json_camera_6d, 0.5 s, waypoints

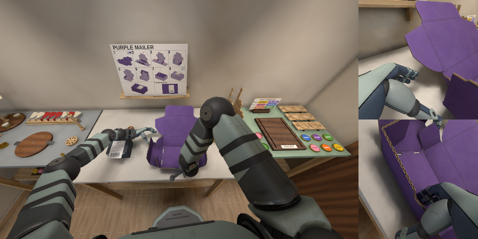R 18 283 690, 4 77 64, -25 -61 75, 72, tips 12 -3 104, 17 82 106, 4 81 105, -10 82 102. L -179 116 787, 70 61 38, -27 71 -65, 81, tips 13 11 103, 18 -88 105, 3 -90 105, -11 -90 102. Base. Camera 726, 0 -66 -75
{"right": {"position": [0.018, 0.283, 0.690], "rotation": [-0.968, 0.191, -0.165, -0.249, -0.612, 0.751], "gripper": 0.072, "thumb": [0.012, -0.003, 0.104], "index": [0.017, 0.082, 0.106], "middle": [0.004, 0.081, 0.105], "ring": [-0.010, 0.082, 0.102]}, "left": {"position": [-0.179, 0.116, 0.787], "rotation": [0.662, -0.350, -0.663, -0.272, 0.712, -0.647], "gripper": 0.081, "thumb": [0.013, 0.011, 0.103], "index": [0.018, -0.088, 0.105], "middle": [0.003, -0.090, 0.105], "ring": [-0.011, -0.090, 0.102]}, "base": [0.000, 0.000, 0.000]}

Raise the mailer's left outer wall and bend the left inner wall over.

{"right": {"position": [0.019, 0.294, 0.693], "rotation": [-0.967, 0.188, -0.170, -0.249, -0.578, 0.777], "gripper": 0.074, "thumb": [0.013, -0.003, 0.104], "index": [0.017, 0.082, 0.105], "middle": [0.004, 0.087, 0.107], "ring": [-0.010, 0.082, 0.102]}, "left": {"position": [-0.141, 0.121, 0.796], "rotation": [0.671, -0.532, -0.516, -0.038, 0.670, -0.741], "gripper": 0.081, "thumb": [0.013, 0.010, 0.103], "index": [0.018, -0.090, 0.105], "middle": [0.003, -0.090, 0.105], "ring": [-0.011, -0.089, 0.102]}, "base": [0.000, 0.000, 0.000]}
